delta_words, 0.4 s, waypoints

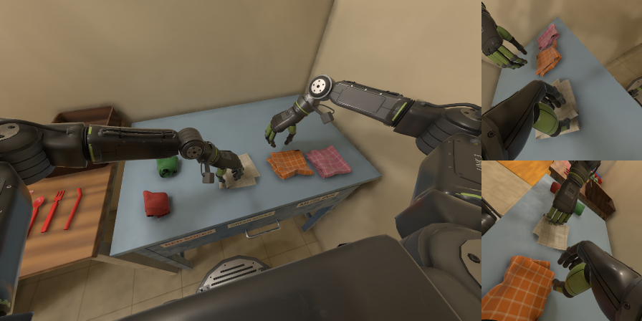R 148 456 437, 7 100 0, -99 7 -10, 33, tips 15 23 124, 21 71 125, 4 71 125, -12 71 122, -27 73 110. L -41 516 316, -7 100 -3, -93 -8 -36, 31, tips 15 -24 124, 21 -70 125, 4 -70 126, -13 -70 122, -28 -73 109. Base. Head -15 52. Camera 1373, 0 79 61, 100 0 0

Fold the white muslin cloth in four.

R right 0 open 1t500500500i500500500m500500500r500500500l500500500 L left 3 down 16 near 1 close 1t500500500i500500500m500501499r500500500l500500500 B500500500 E500500
